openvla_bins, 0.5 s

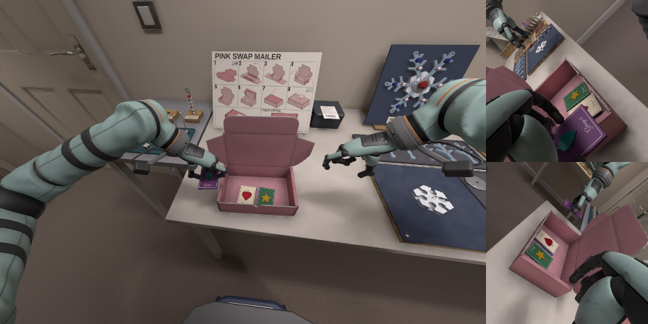R 238 23 384, 3 65 76, -95 -23 23, 40, tips 13 3 98, 12 76 98, 5 36 62. L -92 44 439, 2 65 76, -100 2 2, 28, tips 13 -12 91, 13 -68 92, 5 -38 52. Base. Camera 465, -3 -65 -76

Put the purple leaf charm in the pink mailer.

128 128 128 128 128 128 126 128 128 128 128 128 128 128 128 128 222 137 130 128 122 120 41 128 128 128 128 128 128 128 128 128 128 128 128
